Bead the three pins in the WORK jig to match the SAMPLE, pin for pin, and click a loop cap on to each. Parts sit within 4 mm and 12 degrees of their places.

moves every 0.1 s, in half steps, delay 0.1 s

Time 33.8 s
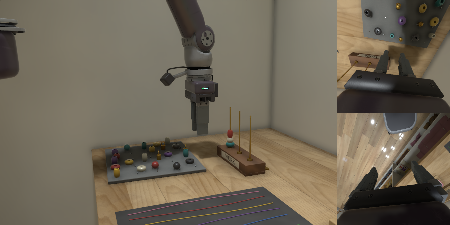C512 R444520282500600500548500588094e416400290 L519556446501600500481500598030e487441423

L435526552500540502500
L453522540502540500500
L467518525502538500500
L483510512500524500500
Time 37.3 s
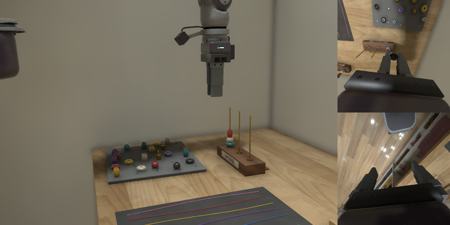C512 R444520282500600500548500588094e416400290 L533532444499600500484500599021e485429418

L535504482500482498500
L517506490500488498500
hold
hold
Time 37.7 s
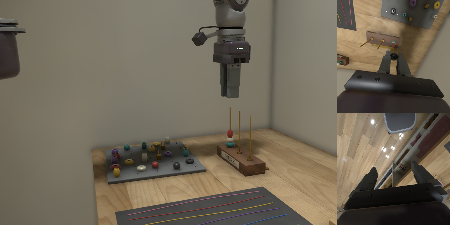C512 R445520282500600500548500588094e416400290 L540533441500600500473500596021e490434416

hold
hold
hold
L498512500
L498524500
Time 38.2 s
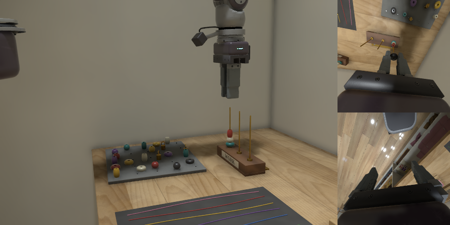C512 R444520282500600500548500588094e416400290 L540533441500600500473500596021e490434416

L498528500
L498524500
L496518499
L496510499
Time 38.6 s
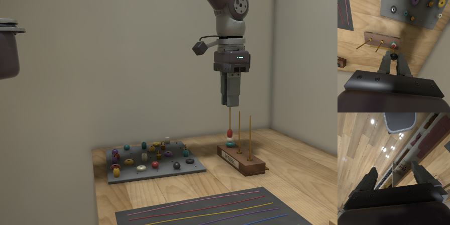C512 R445520282500600500548500588094e416400290 L540539441500600500473500596021e491438416

L496504499
hold
hold
hold
L498516500
